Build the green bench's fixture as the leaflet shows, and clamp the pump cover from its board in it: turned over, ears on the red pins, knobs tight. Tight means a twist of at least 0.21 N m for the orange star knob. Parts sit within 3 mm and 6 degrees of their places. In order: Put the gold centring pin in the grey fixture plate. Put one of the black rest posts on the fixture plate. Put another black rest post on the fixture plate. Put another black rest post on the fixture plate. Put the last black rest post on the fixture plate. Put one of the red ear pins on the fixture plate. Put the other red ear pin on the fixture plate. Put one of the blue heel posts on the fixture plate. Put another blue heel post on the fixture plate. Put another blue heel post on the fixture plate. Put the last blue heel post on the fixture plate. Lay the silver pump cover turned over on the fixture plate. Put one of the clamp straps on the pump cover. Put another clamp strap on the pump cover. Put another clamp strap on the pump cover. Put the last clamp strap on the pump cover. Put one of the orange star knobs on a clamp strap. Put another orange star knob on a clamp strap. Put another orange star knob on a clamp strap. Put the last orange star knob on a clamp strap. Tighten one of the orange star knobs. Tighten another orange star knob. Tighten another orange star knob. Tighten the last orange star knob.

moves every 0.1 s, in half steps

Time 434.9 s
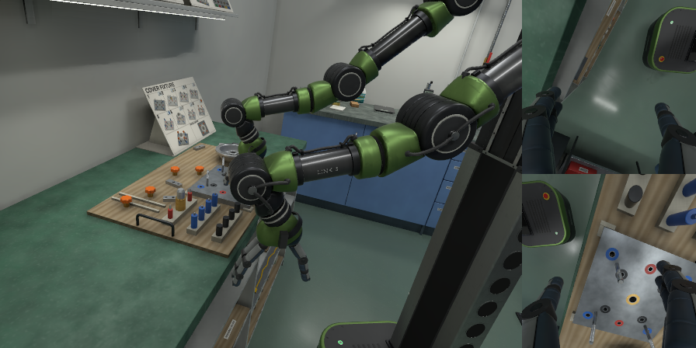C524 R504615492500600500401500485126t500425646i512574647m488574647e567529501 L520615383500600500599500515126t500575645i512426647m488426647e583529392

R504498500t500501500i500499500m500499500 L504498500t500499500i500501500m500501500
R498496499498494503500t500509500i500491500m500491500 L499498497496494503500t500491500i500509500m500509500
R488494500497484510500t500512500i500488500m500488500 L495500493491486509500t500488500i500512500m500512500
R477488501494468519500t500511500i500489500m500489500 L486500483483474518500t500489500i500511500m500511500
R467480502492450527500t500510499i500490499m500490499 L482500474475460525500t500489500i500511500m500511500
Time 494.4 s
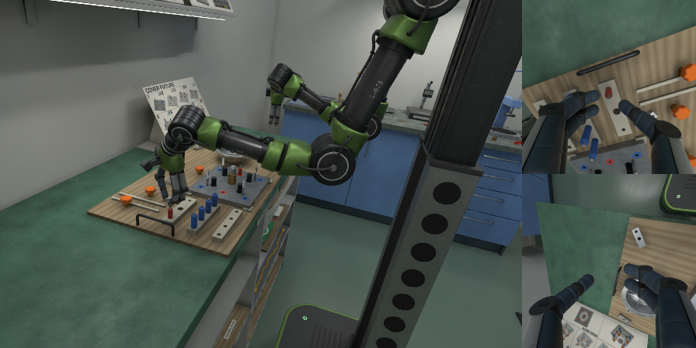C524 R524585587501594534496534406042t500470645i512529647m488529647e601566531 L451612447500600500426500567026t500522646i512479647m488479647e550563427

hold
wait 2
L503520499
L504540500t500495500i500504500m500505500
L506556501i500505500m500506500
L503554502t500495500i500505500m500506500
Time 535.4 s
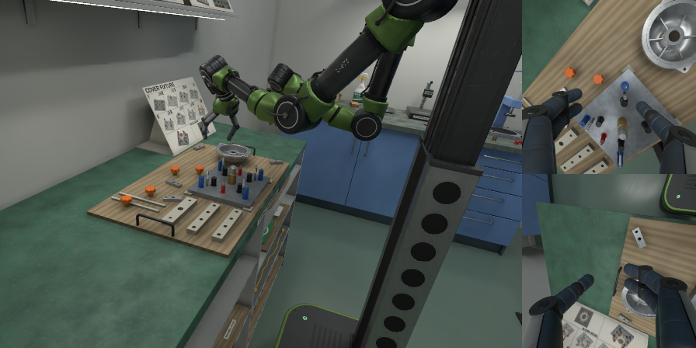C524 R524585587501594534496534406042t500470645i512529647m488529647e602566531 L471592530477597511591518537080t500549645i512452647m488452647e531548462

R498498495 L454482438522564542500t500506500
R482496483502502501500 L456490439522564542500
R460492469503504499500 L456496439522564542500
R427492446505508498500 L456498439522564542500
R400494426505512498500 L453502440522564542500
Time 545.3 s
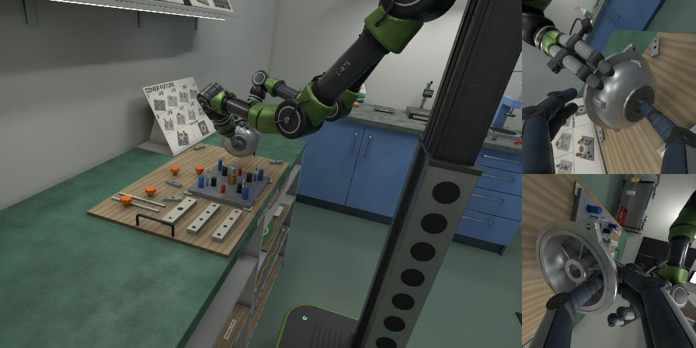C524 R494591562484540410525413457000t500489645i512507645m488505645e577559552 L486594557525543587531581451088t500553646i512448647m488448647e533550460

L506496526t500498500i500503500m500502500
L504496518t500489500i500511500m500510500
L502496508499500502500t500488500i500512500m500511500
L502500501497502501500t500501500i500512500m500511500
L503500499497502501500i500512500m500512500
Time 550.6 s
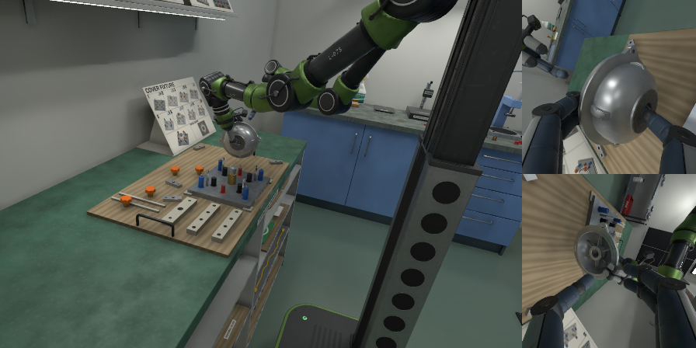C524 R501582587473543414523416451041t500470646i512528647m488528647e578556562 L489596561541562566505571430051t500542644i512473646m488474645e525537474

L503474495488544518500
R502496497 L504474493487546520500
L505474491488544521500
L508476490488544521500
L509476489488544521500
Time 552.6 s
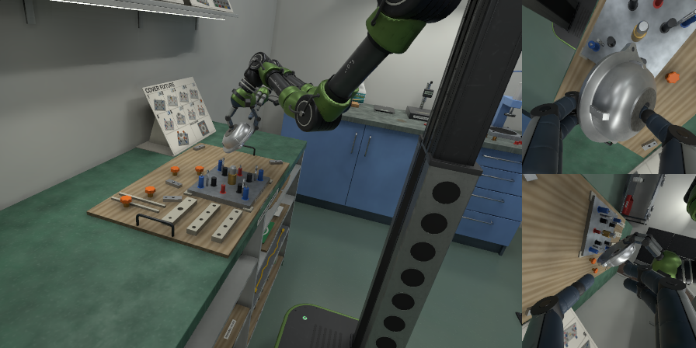C524 R501582587473543414523416451041t500470646i512528647m488528647e578556562 L495589543510600499401510486051t500541645i512472646m488472646e547548473

L515502444501534539500
L513506441502532542500
L513510436502530542500
L512512433503528543500
L512516429507526545500
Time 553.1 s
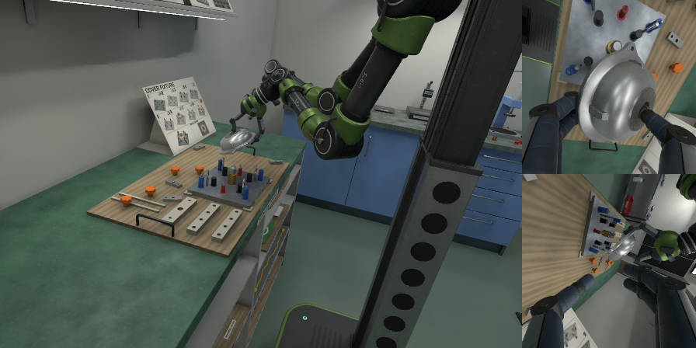C524 R501582587473543414523416451041t500470646i512528647m488528647e578556562 L497592531481598501402481510051t500540645i512471645m488471646e559560454

L511518426508522548500i500518496m500516497
L512522422508520548500
L512524422510518547500
L511528423510516544500
L508526431511512543500
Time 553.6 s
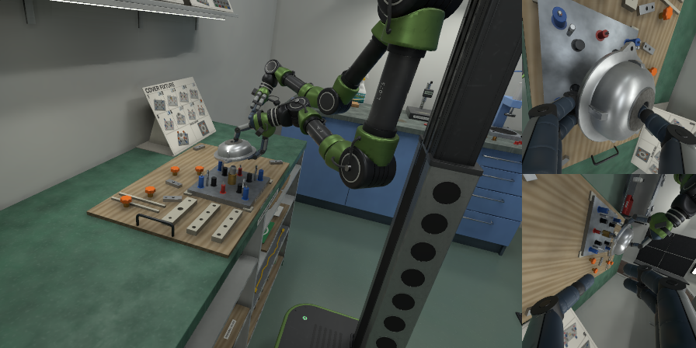C524 R501582587473543414523416451041t500470646i512528647m488528647e578555562 L497599515451587512416450520051t500539645i512471645m488471646e572566428

L506522444508508534500
L506512460507506524500t500477495m500518497
L504504477
L504496489502502508500
hold
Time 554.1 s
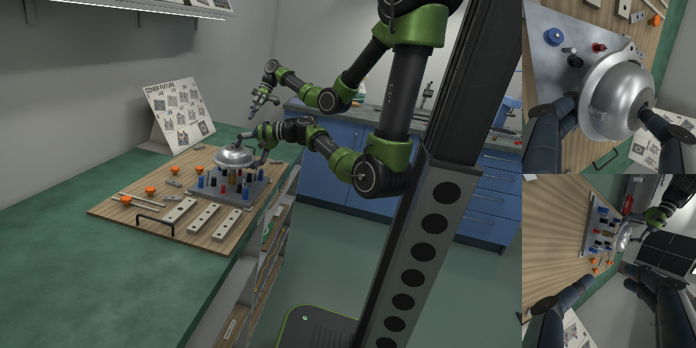C524 R501582587473543414523416451041t500470646i512528647m488528647e577555563 L498602509442579516423439521051t500539645i512471645m488470646e577566416

L504492497
hold
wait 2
L504494497
L504498497500498504500
L505502496501498507500
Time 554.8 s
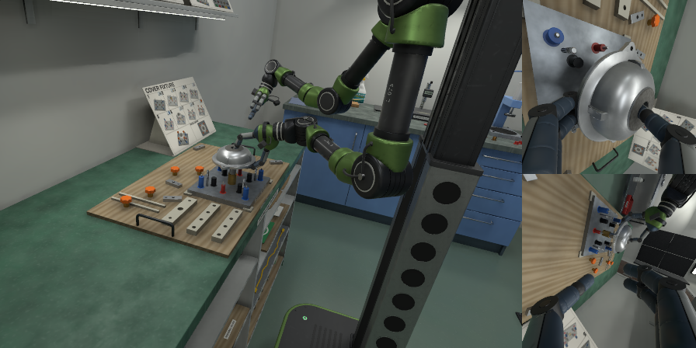C524 R501582587473543414523416451041t500470646i512528647m488528647e578555563 L498603509441579516424439521051t500539645i512471645m488470646e577566416

L506506497500496509500
L506506497500496509500
L506508497500496509500
L505508496500498509500
L505508496501498510500
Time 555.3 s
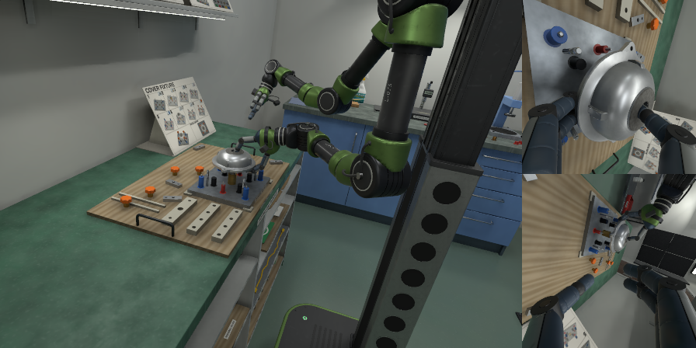C524 R501582587473543414523416451041t500470646i512528647m488528647e578555563 L498606509437576514426435520051t500539645i512470645m488470646e576566417

L505506496502498508500m500519496
L504506497501498507500
L504508497
L504508497
L504508497
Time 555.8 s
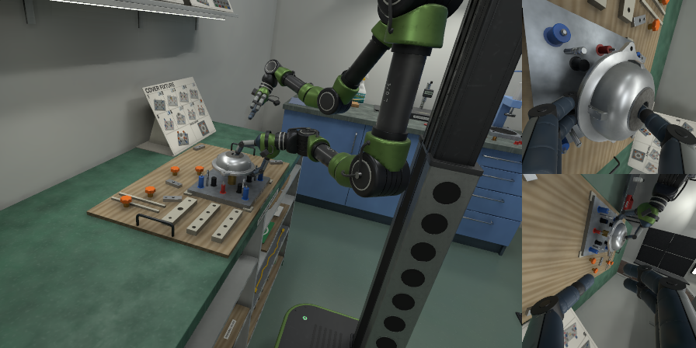C524 R501582587473543414523416451041t500470646i512528647m488528647e578555563 L498609509435575513428434519051t500539645i512470645m488470646e576566417

L504506497
L504506497
L504506497
L504506497
L504506497
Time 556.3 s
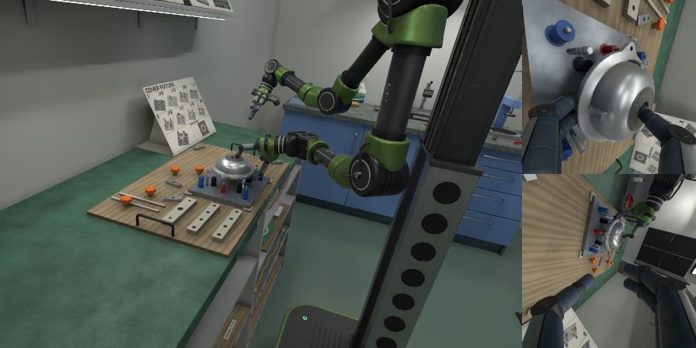C524 R501582587473543414523416451041t500470646i512528647m488528647e578555563 L498612509435575513428434520051t500539645i512470645m488470646e576566418

L504506497
L502506497
L502508497
L503506495
L505506496
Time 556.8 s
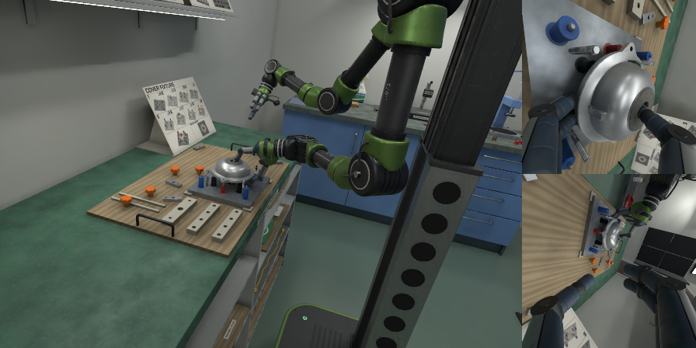C524 R501582587473543414523416451041t500470646i512528647m488528647e578555563 L498615509435575513428434520051t500539645i512470645m488470646e575566418

L505506496
L504506497
hold
L504492497
hold
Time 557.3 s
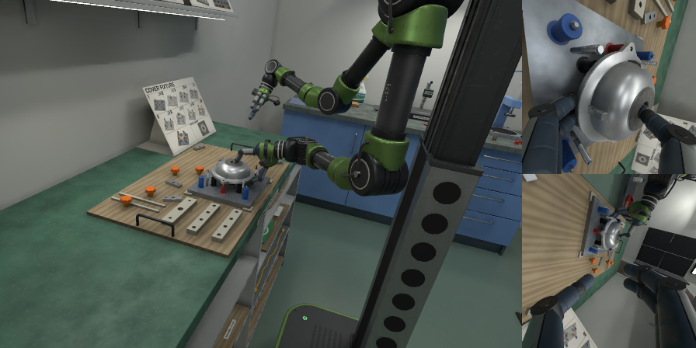C524 R501582587473543414523416451041t500470646i512528647m488528647e578555563 L498616509435574513428433519052t500539645i512471645m488471646e575566419

L502490497
hold
hold
hold
L502498497500500500500t500488498i500510499m500510499
Lt500499500i500501500m500501500
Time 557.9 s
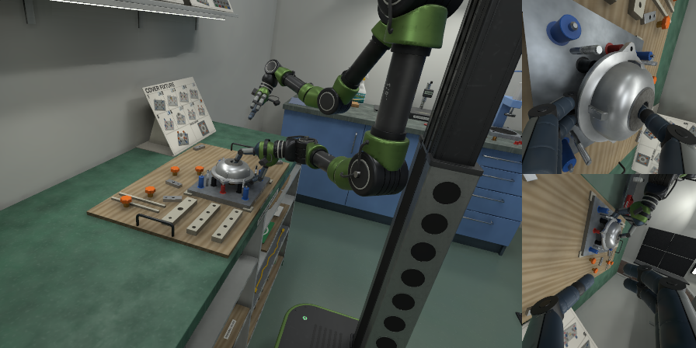C524 R501582587473543414523416451041t500470646i512528647m488528647e578555563 L498616509435575513428434520052t500539645i512470645m488470646e575566419

L505498496t500501500i500499500m500499500
L505496496501498498500t500502500i500499500m500499500
L507498495t500503500i500498500m500498500
L509496496500500496500t500507500i500490500m500490500
L512496495500500496500t500517500i500479500m500479499
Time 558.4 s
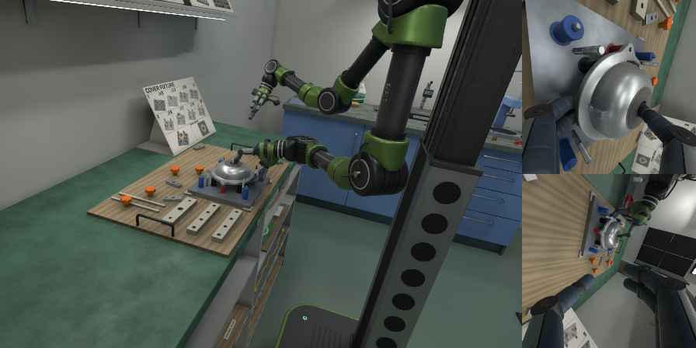C524 R501582587473543414523416451041t500470646i512528647m488528647e577555563 L498616509436575513427434519061t500543645i512465646m488465647e575566419

L510496494498500495500i500478500m500477499
L510498494t500514499m500485499
L507500495498500495500t500506500i500496500m500497500
L506500497t500497500i500503500m500503500
L506500497500500496500t500494501
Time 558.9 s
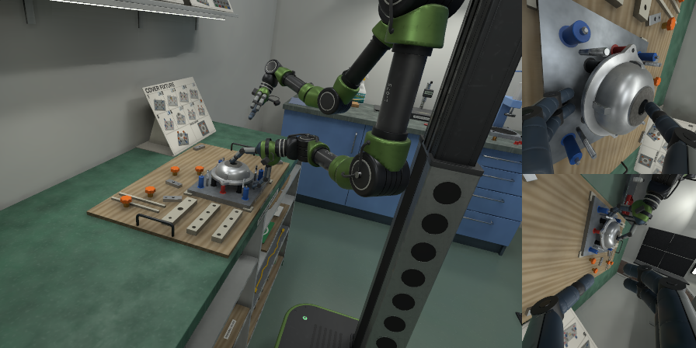C524 R501582587473543414523416451041t500470646i512528647m488528647e577555563 L500616508438578512425437520099t500560645i512444646m488445646e576566418

L509500496500500496500t500494500i500503500
L509498496498500495500
L509498496
L507496495499500497500
L505484496
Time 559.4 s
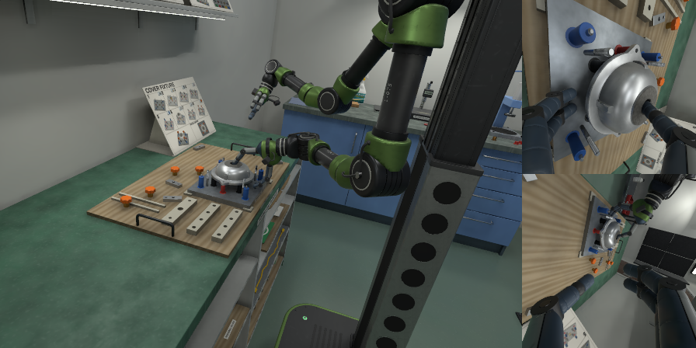C524 R501582587473543414523416451041t500470646i512528647m488528647e577555563 L502616508441580511423440520090t500554645i512447646m488447646e576566417

L505466496
L502448497
L502438497
L501440498
L501450498
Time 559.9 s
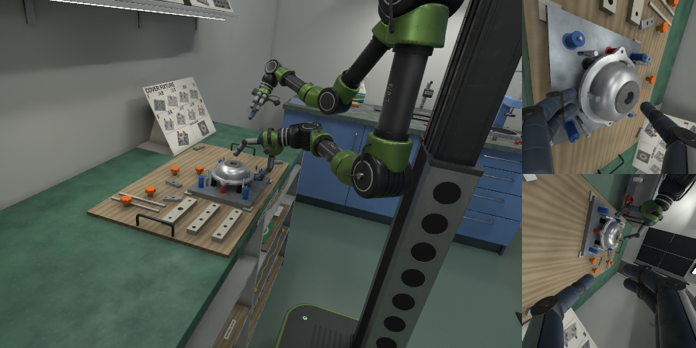C524 R501582587473543414523416451041t500470646i512528647m488528647e577555563 L502606508441580512423440520089t500553645i512447646m488447646e576566416

L501468498
hold
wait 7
L501500498
L500500500
hold
